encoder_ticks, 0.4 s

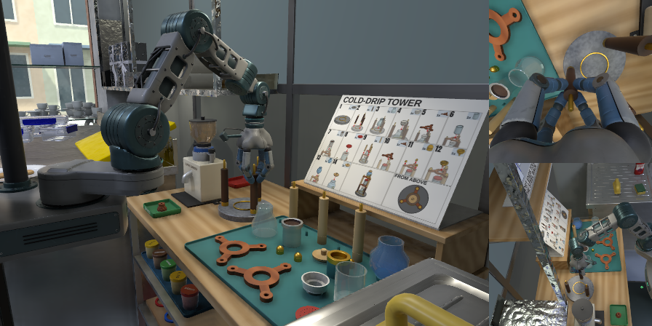R joints 38 -56 28 99 0 52 -11, 575 20 902, 0 0 -100, 88 48 0, 18, tips 0 -19 157, 20 0 157, 0 18 157, -17 0 157. Torso joints 584. Base. Camera 20 -871 1192, 49 84 -23, 86 -50 0
2486,1405,2367,3180,2051,2645,1921,18,0,-19,157,20,0,157,0,18,157,-17,0,157,584,0,0,2048

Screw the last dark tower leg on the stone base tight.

2437,1463,2350,3210,2051,2634,2540,3,0,1,145,-10,0,138,0,-10,139,10,0,139,584,0,0,2048
